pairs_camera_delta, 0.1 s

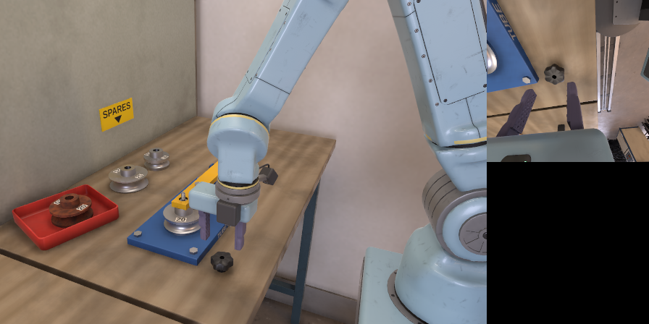R -12 131 609, -4 90 43, 92 20 -33, 52. Base. Camera 446, 4 -91 -42

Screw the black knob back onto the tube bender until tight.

position x=+0 y=+8 z=+4 rotation rx=-0.5 ry=+0.0 rz=+0.1 | base forward=+0 left=+0 turn_left=+0.0
